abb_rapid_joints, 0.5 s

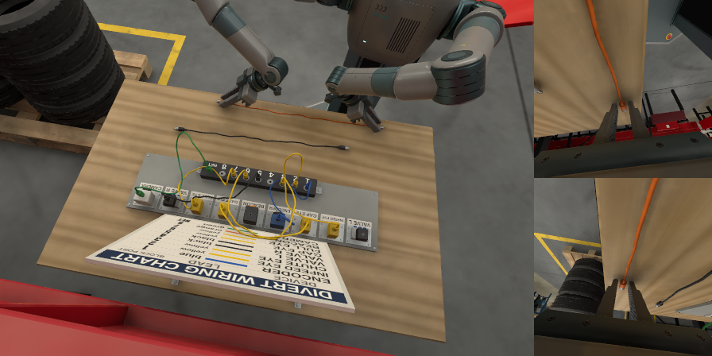R joints 112 56 -136 135 -120 104 -23, 463 -480 877, 17 -69 -70, 97 23 0, 24. L joints 110 -9 -122 117 -60 88 29, 347 79 877, -11 70 -71, -99 -16 0, 24. Torso joints 632. Base. Camera 1068 -90 1773, -38 -13 -92, -37 93 2
T_ROB_R: MoveAbsJ [112.1,55.7,-135.9,135.3,-120.1,103.7,-23.4], vmax, fine, tool0;
T_ROB_R: g_MoveTo 24.1;
T_ROB_L: MoveAbsJ [110.2,-9.0,-122.1,117.1,-60.2,88.4,28.6], vmax, fine, tool0;
T_ROB_L: g_MoveTo 24.3;
Set_torso [632.2];
Set_base [0.0,0.0,0.0];

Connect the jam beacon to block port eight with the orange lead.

T_ROB_R: MoveAbsJ [111.8,55.5,-135.9,135.0,-120.3,103.4,-23.4], vmax, fine, tool0;
T_ROB_R: g_MoveTo 0.1;
T_ROB_L: MoveAbsJ [110.0,-9.0,-122.2,116.8,-60.3,88.6,28.4], vmax, fine, tool0;
T_ROB_L: g_MoveTo 0.3;
